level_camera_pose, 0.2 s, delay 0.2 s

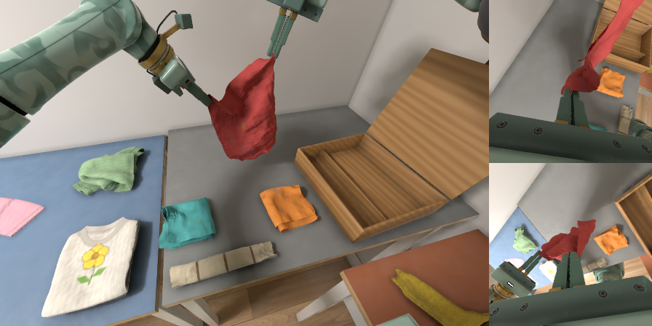R 63 129 463, -30 95 -1, 94 30 -16, 2. L -96 231 442, 54 80 26, 43 1 -90, 2. Base. Head -14 46. Camera 503, 0 72 70, 100 0 0
R516532366470595499594530484002 L476558361554580526543501410002 B500500500 E500500

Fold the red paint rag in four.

R517537366462592494593538496002 L472552357538591515536501407000 E501500
